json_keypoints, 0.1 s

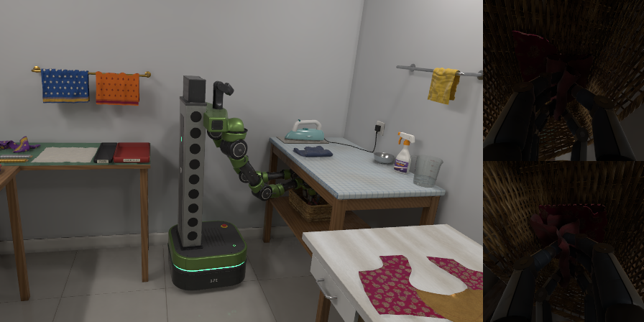R 761 -17 463, 29 18 -94, -95 -1 -30, 0, tips 0 -7 145, 12 7 147, -12 9 147. L 763 47 462, 29 -17 -94, 96 4 29, 0, tips 0 7 145, 12 -8 147, -12 -8 147. Base. Camera -484 -2144 1478, 29 91 -30, 96 -29 6
{"right": {"points": [726.1, -37.6, 575.4, 770.7, -16.5, 465.6, 751.6, -16.6, 459.7], "thumb": [0.0, -6.8, 145.2], "index": [11.5, 7.4, 146.6], "middle": [-11.5, 8.6, 147.0]}, "left": {"points": [727.3, 67.6, 575.2, 772.1, 47.2, 465.3, 753.0, 46.5, 459.5], "thumb": [0.0, 6.7, 144.6], "index": [11.5, -7.9, 146.7], "middle": [-11.5, -8.4, 146.5]}, "base": [0.0, 0.0, 0.000]}

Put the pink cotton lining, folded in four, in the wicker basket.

{"right": {"points": [723.0, -38.5, 565.7, 759.3, -17.2, 452.8, 739.8, -17.3, 448.3], "thumb": [0.0, -2.4, 143.3], "index": [11.5, 3.5, 144.9], "middle": [-11.5, 3.9, 145.0]}, "left": {"points": [724.3, 67.7, 565.4, 760.7, 47.5, 452.4, 741.2, 46.7, 448.0], "thumb": [0.0, 2.9, 143.4], "index": [11.5, -4.6, 144.9], "middle": [-11.5, -4.3, 144.8]}, "base": [0.0, 0.1, 0.000]}
